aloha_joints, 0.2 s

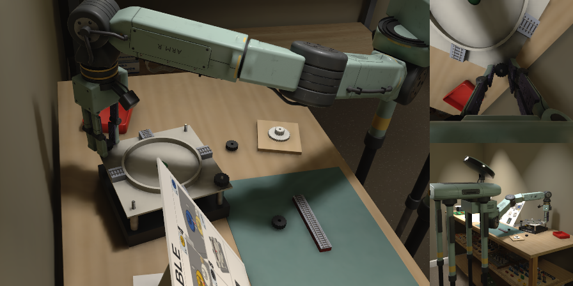R joints -35 110 95 60 70 96 -152, 860 42 106, 0 0 -100, 80 60 0, 28. Torso joints 579. Base. Camera 883 787 703, -24 -74 -63, -97 25 7
[-0.610, 1.929, 1.652, 1.048, 1.217, 1.679, -2.652, 0.23, 0.579, 0.000, 0.000, 0.000]

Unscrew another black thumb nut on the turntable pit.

[-0.610, 1.917, 1.633, 1.046, 1.236, 1.691, -2.394, 0.32, 0.579, 0.000, 0.000, 0.000]
